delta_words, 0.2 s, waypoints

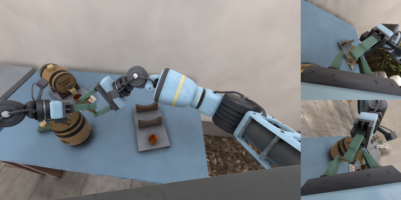R -219 390 294, -87 42 -26, -49 -82 30, 67. L -220 393 300, 77 45 46, 64 -57 -52, 44. Base. Camera 594, 0 77 64, 100 0 0

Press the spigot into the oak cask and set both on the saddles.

R right 0 close 10 L right 1 tipaway 0 B500500500
